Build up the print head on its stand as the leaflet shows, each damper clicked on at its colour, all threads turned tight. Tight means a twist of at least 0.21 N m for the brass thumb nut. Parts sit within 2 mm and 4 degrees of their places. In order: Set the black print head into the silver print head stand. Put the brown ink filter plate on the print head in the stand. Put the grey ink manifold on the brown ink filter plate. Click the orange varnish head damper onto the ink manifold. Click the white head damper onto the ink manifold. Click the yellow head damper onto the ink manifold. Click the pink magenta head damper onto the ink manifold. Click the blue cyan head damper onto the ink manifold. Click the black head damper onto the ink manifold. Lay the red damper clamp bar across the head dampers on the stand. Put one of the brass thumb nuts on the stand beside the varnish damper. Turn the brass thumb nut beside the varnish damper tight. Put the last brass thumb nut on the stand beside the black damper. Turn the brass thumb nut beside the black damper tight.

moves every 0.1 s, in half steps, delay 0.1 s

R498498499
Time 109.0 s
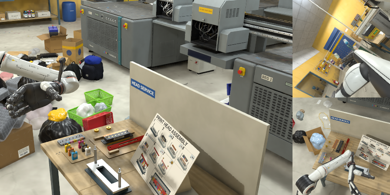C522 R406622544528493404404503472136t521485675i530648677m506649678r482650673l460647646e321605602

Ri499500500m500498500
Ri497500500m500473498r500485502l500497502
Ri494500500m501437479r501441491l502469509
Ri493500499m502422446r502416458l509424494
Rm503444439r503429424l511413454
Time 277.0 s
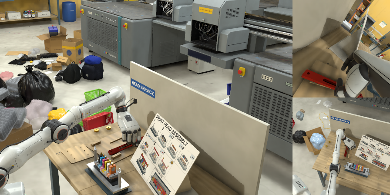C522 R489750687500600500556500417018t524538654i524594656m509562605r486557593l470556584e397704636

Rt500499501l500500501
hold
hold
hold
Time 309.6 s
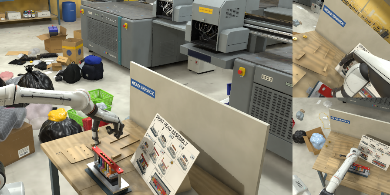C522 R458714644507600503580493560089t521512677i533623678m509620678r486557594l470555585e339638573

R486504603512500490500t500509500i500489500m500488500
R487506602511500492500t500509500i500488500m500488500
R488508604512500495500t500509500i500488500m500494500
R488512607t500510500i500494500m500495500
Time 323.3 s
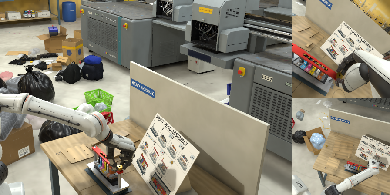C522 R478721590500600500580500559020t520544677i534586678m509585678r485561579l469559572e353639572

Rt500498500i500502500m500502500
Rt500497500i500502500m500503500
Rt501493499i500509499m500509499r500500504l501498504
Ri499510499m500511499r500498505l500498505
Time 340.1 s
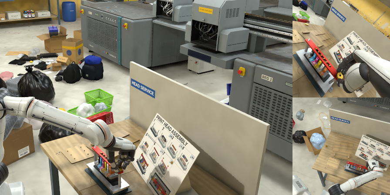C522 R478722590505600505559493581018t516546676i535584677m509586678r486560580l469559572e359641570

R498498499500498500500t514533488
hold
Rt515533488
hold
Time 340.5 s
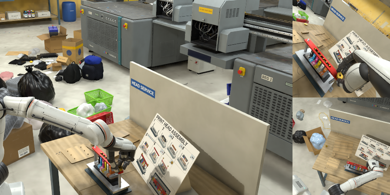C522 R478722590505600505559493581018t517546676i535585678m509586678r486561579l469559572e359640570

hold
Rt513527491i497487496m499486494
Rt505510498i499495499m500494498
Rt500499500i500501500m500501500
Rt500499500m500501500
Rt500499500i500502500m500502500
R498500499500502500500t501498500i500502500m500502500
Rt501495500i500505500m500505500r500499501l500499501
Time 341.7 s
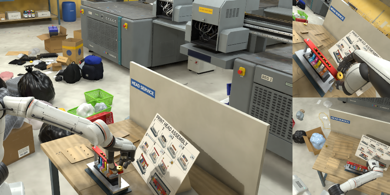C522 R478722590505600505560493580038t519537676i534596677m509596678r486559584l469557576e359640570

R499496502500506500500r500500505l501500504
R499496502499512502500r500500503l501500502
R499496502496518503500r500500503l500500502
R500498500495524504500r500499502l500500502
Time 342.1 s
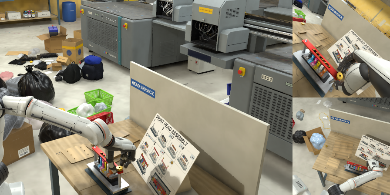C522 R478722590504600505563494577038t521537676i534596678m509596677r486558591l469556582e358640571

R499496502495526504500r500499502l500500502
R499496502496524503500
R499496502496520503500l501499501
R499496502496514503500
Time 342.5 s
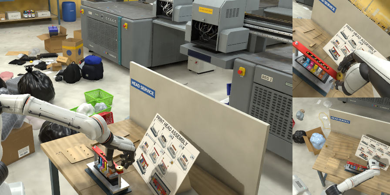C522 R478722590501600502577498564038t521537676i534596678m509596677r486557593l469556584e354639572

hold
hold
R498500499501486498500
R499500497504472497500
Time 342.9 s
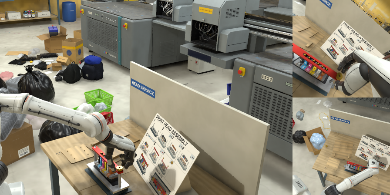C522 R478721590500600500581500559038t521537676i534596678m509596677r486557594l470555584e353639572

R499500497504466497500
R499498497503466499500
R498500499503466499500
R499500497504466500500
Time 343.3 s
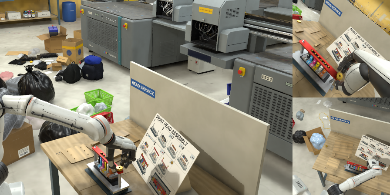C522 R478721590502600502564498576038t521537676i534596678m509596677r486557594l470555584e358640571

R499500497504466500500
R501500498503466499500
R500500500503468499500
R498500499503468499500
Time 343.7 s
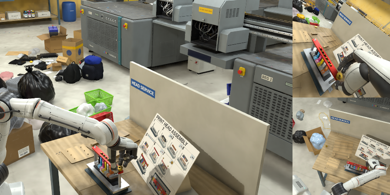C522 R478722590502600504542495591038t521537676i534596678m509596677r486557594l470555584e367643569

R499500497504466500500
R499500497504468500500
R498500499502482501500
R497498501499494502500
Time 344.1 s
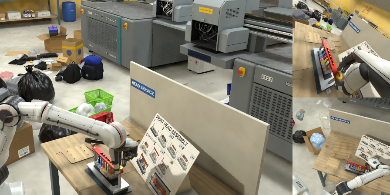C522 R478722590502600507518493598038t521537676i534596678m509596677r486557594l470555584e375646567

R497498501
hold
hold
hold
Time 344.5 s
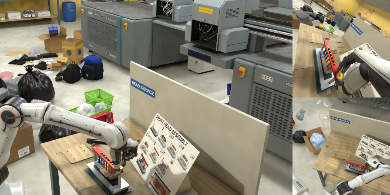C522 R478722590501600507515493599038t521537676i534596678m509596677r486557594l470555584e376647567

Rt501504500i500496500m500496500
hold
Ri500496500m500496500
Rt500503500i500496500m500496500
Ri500496500m500496500
Rt500503500i500496500m500496500
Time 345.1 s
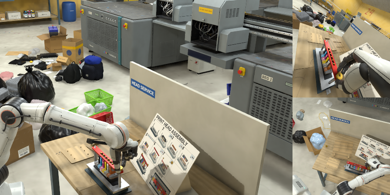C522 R478722590501600507515493599028t521541676i534590678m509591677r486557594l470555584e376647567

Rt500503500i500496500m500496500
Ri500496500m500496500
Rt500498500i500495500m500499500
Rt500506499i499498499m500498499
Rt502519494i498493497m499492496r500500496l500501497
Rt503530490i497488495m499487494l501500496
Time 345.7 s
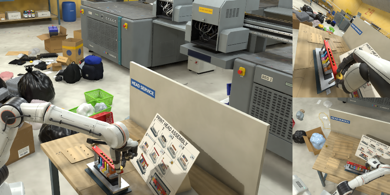C522 R478722590501600507515493599022t521543676i534585678m509587678r486557593l470555584e376647567

R498498499500506500500t502523493i498490497m499490496r500500496l501501496
R497498501500518500500i498489496r500500496l501501496
R497498501500526500500t503525492i498487496m499489496r500500496
R499496502501530498500r500501496l500501497
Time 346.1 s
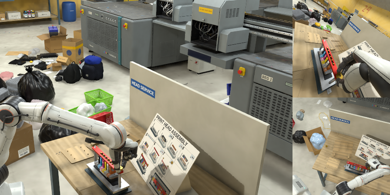C522 R478722590501600507524493597018t520546676i534585677m508586677r486557588l470557579e374646567

R500496500501530498500t506527491i498487496m500487495r500501496l500501497
R500498500499530497500t507530489i497486495m500486494r499501496l500501497
R500498500498530499500t509532488i496485494m500485493r499501496l500501497
R500496500498528499500l500501497
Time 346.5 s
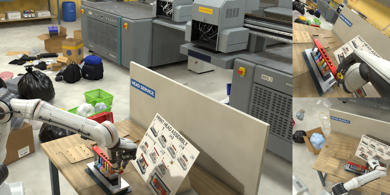C522 R478722590503600506545493589017t516546675i535583677m509586677r486558583l470558575e366643569

R500498500499530497500t512532489i496486495r500502498
R501498498499530497500
R501498498501526498500t515533488r500502498
R501498498501518498500
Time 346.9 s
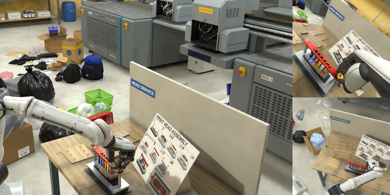C522 R478722590504600506562493578017t513546675i534583677m509586677r486560581l469559573e359640570

R501498498498514499500t517533489m498483493r499502499
R501498498498512499500t518533488
R501498498498512499500
R501498498500512500500t519533488i497485494
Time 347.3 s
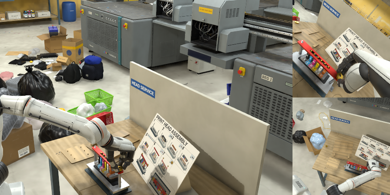C522 R478722590505600505569493572017t514546675i534584678m508586678r485561580l469559572e356640571

R498498499500512500500
R497498501500512500500
R495498504501510498500t517532488i496482493m500489494
R495498504501510498500
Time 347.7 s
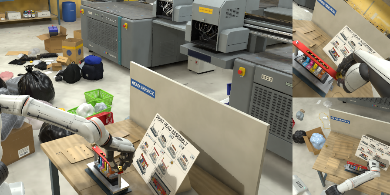C522 R478722590505600505574493567015t516547675i535585678m508582677r485561580l469559572e354639571

R495498504500512500500
R495498504500512500500t519532488i495481493
R495498504500516500500
R495498504500524500500
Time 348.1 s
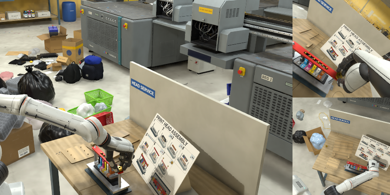C522 R478722590506600504579493561015t515547675i535585678m508582676r485561580l469559572e351639572

R495498504500530500500t521532487
R495498504500532500500
R495498504500526500500
R497498505500520500500
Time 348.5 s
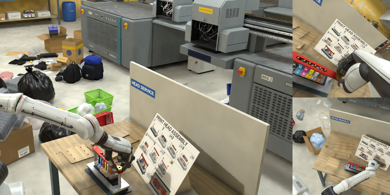C522 R478722590506600503589493544015t515547675i535585678m508582676r485561580l469559572e346638573

R497498505500514500500t523533487i495479492m500490495
R498498499500494500500
hold
hold
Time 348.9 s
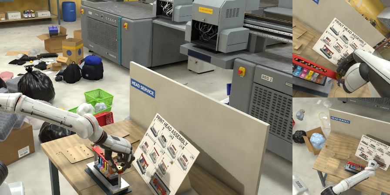C522 R478722589506600503590493544015t516547675i535586678m508582676r485561580l469559573e345638573

hold
hold
R498498499500500500500
Ri495478491m500491496
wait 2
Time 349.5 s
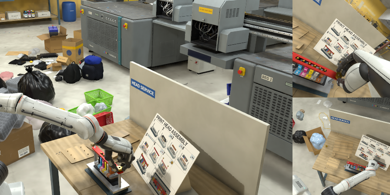C522 R478722589506600503589493545015t516547675i535586678m508581676r485561580l469559573e346638573

R498498499500500500500i494477490
hold
hold
Ri495477491
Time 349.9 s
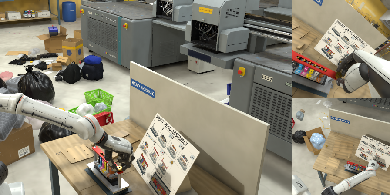C522 R478722589506600503588493547015t517547675i535587678m508581676r485561580l469559573e347638573

Rt514523493i496484495m500494498
R499498502500508500500t505507499i499495499m500498500
R498498504500510500500t500499500i500501500m500501500r501500500l499500500
Rt501499500
R497496501t502499499i500502499m500502499
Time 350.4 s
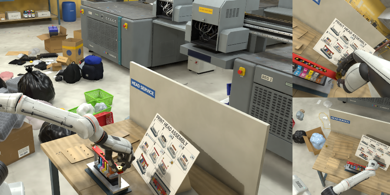C522 R478722589506600503590493544018t515546675i535588678m508583676r486561580l468559572e346638573

R497482501t502498500i500502500m500503500
R496462503t503494500i499506500m500508500r499499502l501500502
R495440504t504489501i499511500m500514501l502496504
R493430512499500497500t504491501i499508500m501512502r500497508l501498504
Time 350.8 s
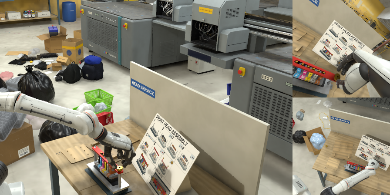C522 R478716590507600503590493543028t517541675i535592678m508588676r486561581l468559573e345638573

R488422535500500491500t503495501r500498505l501498508
R478428559501498489500r500496506
R471446580502498488500r500497505l501499505
R467466591505496487500l501500503
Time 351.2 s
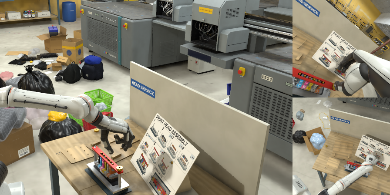C522 R475701600513599503589487543043t521534677i534599678m509598678r486557588l469556582e338638573

R466484598507496488500r500500503l501500502
R467494596507496488500r500501502l501500502
R467502596508496489500r500501502
R465508595510496490500r500501502
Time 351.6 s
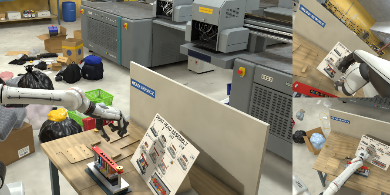C522 R468697621523597507586477545043t521534677i534599678m509598678r486556592l470556584e329639571

R467514596513494489500
R467518596513494489500
R467522596510494494500
R470524595510494498500
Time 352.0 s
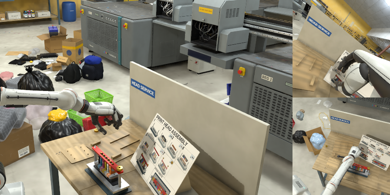C522 R462700643530594515582466546043t521534677i534599678m509598678r486557594l470555585e326639567

R470526595509496500500
R470526595508496502500
R470528595507494504500
R472532596505494503500
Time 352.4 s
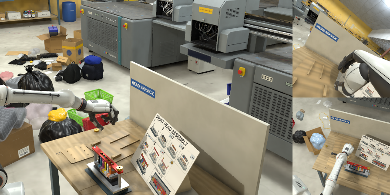C522 R455706664529593521581465546043t521534677i534599678m509598678r486557594l470555585e332638568

R471534593504494505500
R471534593502494508500
R473534594499496511500
R475534593493496512500
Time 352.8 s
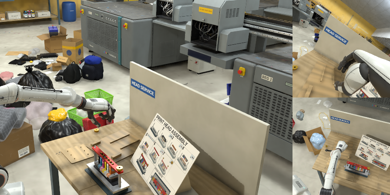C522 R449713686524595522581468549043t521534677i534599678m509598678r486557594l470555585e341638575

R475536593492496511500
R476536592492496511500
R476538592491494513500
R474538591491494513500
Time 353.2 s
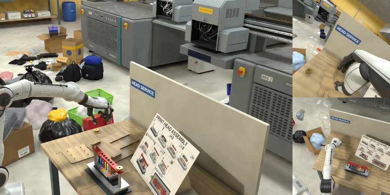C522 R443722707514598515582480553043t521534677i534599678m509598678r486557594l470555585e351641590

R474542591489496512500
R475544589487496511500
R476546587488496510500
R478546579489498508500
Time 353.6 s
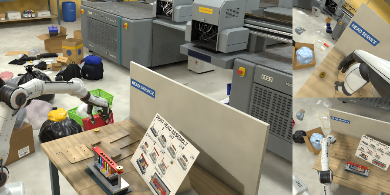C522 R437732727504600505582494557043t521534677i534599678m509598678r486557594l470555585e360648609

R481546565493500505500
R486544547498500504500
R493536521
R498530504
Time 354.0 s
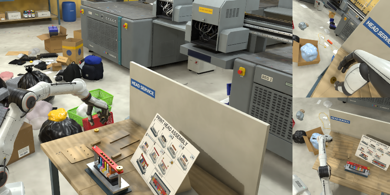C522 R433742740499600499582501558043t521534677i534599678m509598678r486557594l470555585e364659625

R499516497
hold
hold
hold
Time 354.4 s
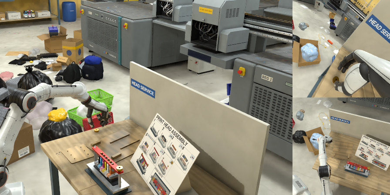C522 R433746740500600500582500558043t521534677i534599678m509598678r486557594l470555585e365660625

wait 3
R500496496
hold
hold
R497498496
R496512491498498499500
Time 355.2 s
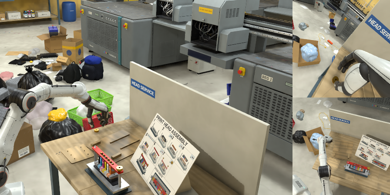C522 R433746740500600500582500558043t521534677i534599678m509598678r486557594l470555585e365660625

R492528485499496497500
R493538487
R497532494
R499520497
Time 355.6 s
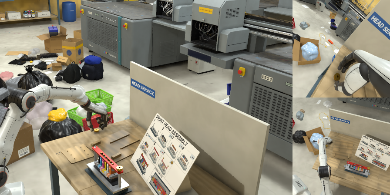C522 R432751738501600500581500559043t521534677i534599678m509598678r486557594l470555585e364659625

hold
hold
Rt501501500
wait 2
Rt501505500i500495500m500495500
hold
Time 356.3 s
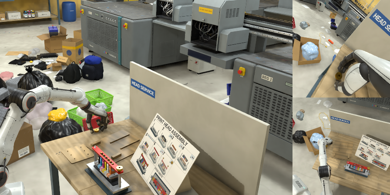C522 R432754738501600500581500559043t521534677i534599678m509598678r486557594l470555585e364660625

Rt500505500i500495500m500495500
Rt500505500i500495500m500495500
Rt500505500i500495500m500495500
Rt500506500i500495500m500495500
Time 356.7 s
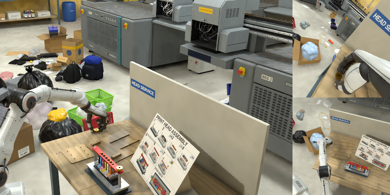C522 R432753738500600500581500559032t521538677i534592678m509591678r486557594l470555585e364660625

Rt500506500i500495500m500495500
Rt500506500i500495500m500495500
Rt500507500i500494500m500495500
Rt500502499i499499500m500495500
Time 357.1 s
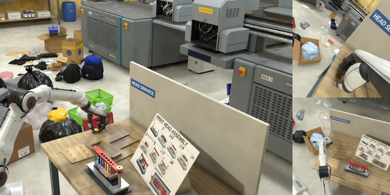C522 R432753738500600500581500559023t521542678i534587679m509585678r486557594l470555585e364660625

Rm500495500
Rt501509498i499495499m500498499
Rt501517497i499491498m499497498r500501497l500500497
Rt502523494i499489497m499494496r500500496l501500496
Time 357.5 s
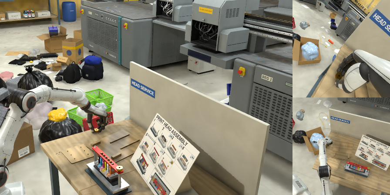C522 R432753738501600500581500559020t521542677i534586679m509582678r486557594l470555585e364660625

R500492496t502524493i498488496m499492496r500500496
R500478496r500500496l501501496
R500454482503498499500t503519495i498489496m500493497r500500496l501501496
R502434458506496497500t503515496i498490497m500494498r500500496
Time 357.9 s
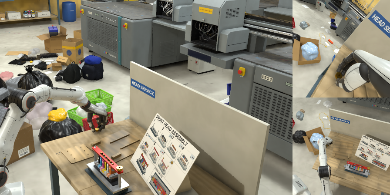C522 R432751737501600500581500559018t520545677i534586679m508582678r486557588l470556580e364659624

R505426435509494496500t503516495m500494497r500501496l500501497
R507426422510492494500r499501496l500501497
R508428416511490492500t502519495i498488496m500493497r499501496l500501497
R508428412511488492500t502520495i498487496m500492497r499501497l500501497
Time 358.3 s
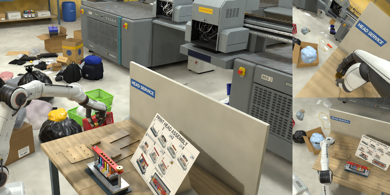C522 R434735724505600507577491563018t521544677i534586679m509582678r486558583l470558575e359649610

R508430409509488491500t502521494r500502497
R508434409507488490500m499491496l500501498
R509436407505488491500t503521494r500502498l500501499
R510440408500488496500
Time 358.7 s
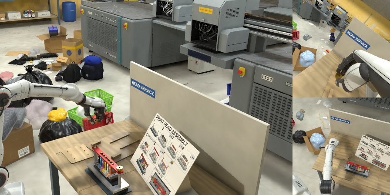C522 R436720704512598516569480569018t520545677i535585679m509582678r486559580l469559573e350640589

R510442408496488498500
R511442406495488497500
R510446405494488499500
R512450405492488502500
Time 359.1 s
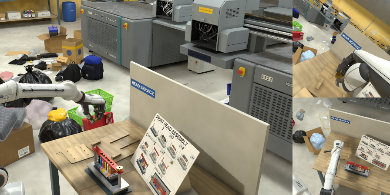C522 R438708684515598516562478575018t520545677i535585679m509582678r486560579l469559572e340638575

R513454403489486503500
R515460399486486506500
R514468397486488509500
R515482395485488510500
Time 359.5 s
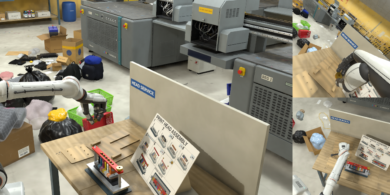C522 R441699662512599511555485582018t520545677i535585679m509582678r486560579l469559572e333638569

R515504399487488511500
R515536408487488511500
R512564430489490512500t504521494i497487495r499501500
R508580459492494511500
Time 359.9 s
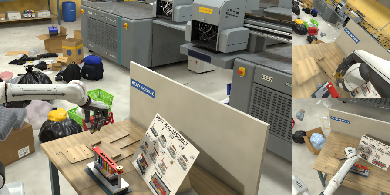C522 R443703641504600504548495588018t520545677i535585679m509582678r486560579l469559572e332638571

R503576481
R498556495
R499532497
R498512499
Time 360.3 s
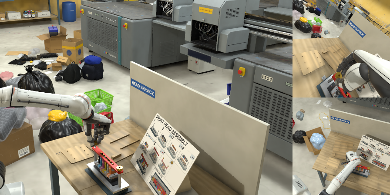C522 R444718637500600501546499589018t520544677i534585678m509582678r485561580l469559572e336638572

R498502499t504519495i497488496m500494497r500501499
Rt504516496i498490497m500495498
hold
Rt503516496
